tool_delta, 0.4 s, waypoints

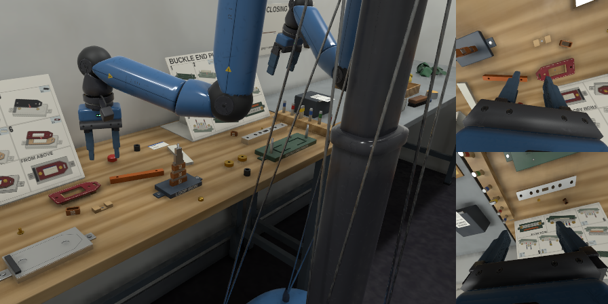R 199 302 1371, -16 97 19, -75 0 -67, 94. L -291 422 882, 0 100 0, -96 0 -29, 49. Base. Camera 1380, 2 42 91, 100 -4 0

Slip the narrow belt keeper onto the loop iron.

R500500500500500500500 L539542527 B500500500
